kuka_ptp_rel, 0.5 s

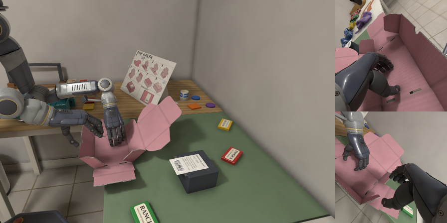R joints -23 -9 -3 125 -4 -61 0, 411 -49 155, 31 7 -95, 86 40 31, 59, tips 15 10 124, 21 84 126, 4 84 125, -13 85 122, -27 84 111. L joints 23 19 -23 79 43 -86 -78, 464 136 18, 4 0 -100, -22 97 0, 52, tips 15 -14 124, 21 -81 125, 4 -81 125, -12 -81 122, -28 -83 109. Torso joints 621. Base. Camera 579 -648 554, 14 88 -45, 99 -14 4

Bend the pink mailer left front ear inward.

R: PTP_REL {A1 -2.10, A2 -0.56, A3 -3.72, A4 -3.74, A5 -5.07, A6 3.29, A7 7.32}
R: GRIP(96.0)
R: SET_thumb({thumb_x 0.1, thumb_y -20.6, thumb_z -1.0})
R: SET_index({index_x -0.7, index_y 20.9, index_z -1.3})
R: SET_middle({middle_x 0.0, middle_y 20.3, middle_z 0.0})
R: SET_ring({ring_x 0.0, ring_y 17.1, ring_z 0.0})
R: SET_little({little_x -0.2, little_y 16.2, little_z -7.0})
L: PTP_REL {A1 2.13, A2 0.58, A3 -0.64, A4 7.82, A5 0.18, A6 -3.07, A7 12.79}
L: GRIP(58.7)
L: SET_thumb({thumb_x -0.4, thumb_y 5.1, thumb_z -0.3})
L: SET_index({index_x -0.2, index_y -4.4, index_z -0.2})
L: SET_middle({middle_x 0.0, middle_y -4.0, middle_z 0.0})
L: SET_ring({ring_x 0.0, ring_y -4.2, ring_z 0.0})
L: SET_little({little_x 0.0, little_y -4.1, little_z 0.0})
